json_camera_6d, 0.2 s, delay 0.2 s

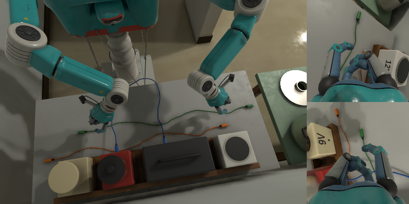R -233 92 773, -55 59 60, 64 -17 75, 0, tips 0 15 98, 21 0 124, 0 -16 75, -22 0 124. L 297 13 804, 64 38 67, 74 -8 -67, 0, tips 0 -15 98, 21 0 123, 0 16 75, -22 0 123. Base. Camera 840, 1 -33 -94
{"right": {"position": [-0.233, 0.092, 0.773], "rotation": [-0.541, -0.792, 0.282, 0.638, -0.168, 0.752], "gripper": 0.000, "thumb": [0.000, 0.015, 0.098], "index": [0.021, 0.000, 0.124], "middle": [0.000, -0.016, 0.075], "ring": [-0.022, 0.000, 0.124]}, "left": {"position": [0.297, 0.013, 0.804], "rotation": [0.197, -0.921, 0.335, 0.741, -0.084, -0.666], "gripper": 0.000, "thumb": [0.000, -0.015, 0.098], "index": [0.021, 0.000, 0.123], "middle": [0.000, 0.016, 0.075], "ring": [-0.022, 0.000, 0.123]}, "base": [0.000, 0.000, 0.000]}

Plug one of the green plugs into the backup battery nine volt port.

{"right": {"position": [-0.254, 0.100, 0.798], "rotation": [-0.248, -0.913, 0.325, 0.734, 0.042, 0.678], "gripper": 0.000, "thumb": [0.000, 0.023, 0.084], "index": [0.021, 0.000, 0.124], "middle": [0.000, -0.017, 0.079], "ring": [-0.022, 0.000, 0.124]}, "left": {"position": [0.366, 0.007, 0.834], "rotation": [-0.106, -0.936, 0.337, 0.752, -0.297, -0.589], "gripper": 0.000, "thumb": [0.000, -0.023, 0.085], "index": [0.021, 0.000, 0.123], "middle": [0.000, 0.017, 0.080], "ring": [-0.022, 0.000, 0.122]}, "base": [0.000, 0.000, 0.000]}
